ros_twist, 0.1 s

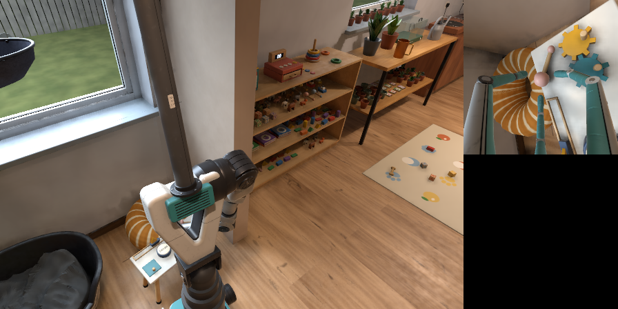R 609 -162 306, 45 -36 -82, -59 57 -57, 67, tips 0 -40 200, 35 20 200, -34 20 200. Base. Camera -498 201 1726, 65 -43 -63, -55 -84 0

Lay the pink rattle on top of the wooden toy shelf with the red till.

twist: {linear: {x: 0.031, y: -0.020, z: -0.069}, angular: {x: 0.03, y: -0.02, z: -0.01}}
gripper: {position: 0.057}
thumb: {thumb_x: 0.000, thumb_y: 0.013, thumb_z: 0.000}
index: {index_x: -0.014, index_y: -0.009, index_z: 0.000}
middle: {middle_x: 0.011, middle_y: -0.007, middle_z: 0.000}
cmd_vel: {linear: {x: 0.000, y: 0.000}, angular: {z: 0.00}}
